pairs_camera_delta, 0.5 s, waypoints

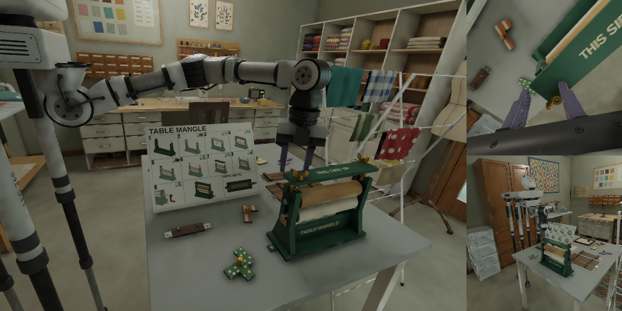R 155 32 566, -6 92 39, 98 13 -17, 46. Base. Camera 500, 6 -92 -39

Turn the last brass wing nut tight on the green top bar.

position x=-16 y=+14 z=-33 grip=+1 | base forward=+0 left=+0 turn_left=+0.0
